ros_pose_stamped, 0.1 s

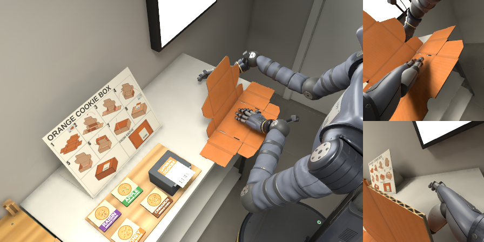R 609 -211 898, -3 87 -50, 100 6 5, 96, tips 17 -36 106, 21 130 107, 4 130 108, -13 131 104, -31 125 83. L 368 -144 820, 15 -9 -98, -86 48 -18, 30, tips 56 -104 74, 27 -143 97, 5 -155 100, -18 -144 98, -39 -122 87. Base. Camera 156 757 1962, 35 -53 -78, -85 -53 -2
right_pose: {position: {x: 0.6094, y: -0.2112, z: 0.8982}, orientation: {x: -0.584, y: -0.640, z: -0.358, w: 0.349}}
right_gripper: {position: 0.0960}
right_thumb: {thumb_x: 0.0171, thumb_y: -0.0360, thumb_z: 0.1059}
right_index: {index_x: 0.0206, index_y: 0.1302, index_z: 0.1069}
right_middle: {middle_x: 0.0035, middle_y: 0.1302, middle_z: 0.1080}
right_ring: {ring_x: -0.0127, ring_y: 0.1309, ring_z: 0.1045}
right_little: {little_x: -0.0308, little_y: 0.1252, little_z: 0.0832}
left_pose: {position: {x: 0.3678, y: -0.1438, z: 0.8197}, orientation: {x: -0.502, y: 0.860, z: -0.079, w: 0.042}}
left_gripper: {position: 0.0304}
left_thumb: {thumb_x: 0.0559, thumb_y: -0.1036, thumb_z: 0.0742}
left_index: {index_x: 0.0267, index_y: -0.1433, index_z: 0.0972}
left_middle: {middle_x: 0.0046, middle_y: -0.1548, middle_z: 0.1000}
left_ring: {ring_x: -0.0177, ring_y: -0.1445, ring_z: 0.0983}
left_little: {little_x: -0.0393, little_y: -0.1216, little_z: 0.0871}
base: {forward: 0.0000, left: 0.0000, turn_left: 0.000}

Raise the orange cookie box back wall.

right_pose: {position: {x: 0.5822, y: -0.2123, z: 0.9084}, orientation: {x: -0.595, y: -0.649, z: -0.345, w: 0.325}}
right_thumb: {thumb_x: 0.0212, thumb_y: -0.0410, thumb_z: 0.1010}
right_middle: {middle_x: 0.0036, middle_y: 0.1295, middle_z: 0.1085}
right_ring: {ring_x: -0.0126, ring_y: 0.1303, ring_z: 0.1052}
right_little: {little_x: -0.0310, little_y: 0.1255, little_z: 0.0828}
left_pose: {position: {x: 0.3657, y: -0.1386, z: 0.8027}, orientation: {x: -0.507, y: 0.861, z: -0.040, w: 0.019}}
left_gripper: {position: 0.0154}
left_thumb: {thumb_x: 0.0559, thumb_y: -0.1035, thumb_z: 0.0743}
left_index: {index_x: 0.0259, index_y: -0.1397, index_z: 0.1010}
left_middle: {middle_x: 0.0036, middle_y: -0.1388, middle_z: 0.1151}
left_ring: {ring_x: -0.0177, ring_y: -0.1384, ring_z: 0.1028}
left_little: {little_x: -0.0399, little_y: -0.1234, little_z: 0.0845}
